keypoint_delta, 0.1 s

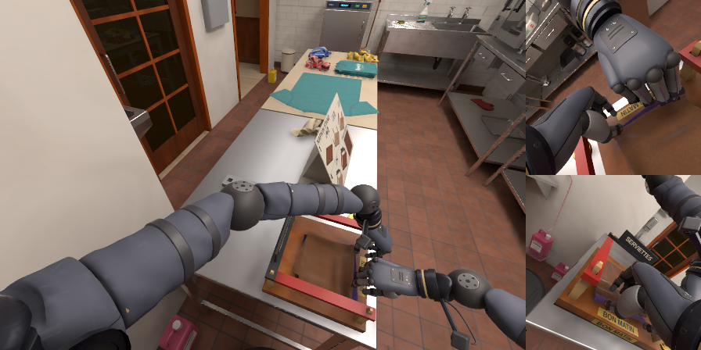R 264 622 190, -32 94 12, -88 -34 33, 8, tips 15 31 124, 15 63 125, 7 43 74, -10 40 66, -22 39 59. L 303 621 290, -18 98 6, -92 -19 35, 8, tips 15 -31 125, 15 -63 125, 7 -43 74, -10 -40 66, -21 -39 60. Base. Head 14 45. Camera 695, 0 71 71, 100 0 0

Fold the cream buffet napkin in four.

R500481501504500497511505494t500499500i500501500m500500499r500500500l500500500 L501482499499500502507501499t500501500i500500500m500500500r500499500l500500500 B500500500
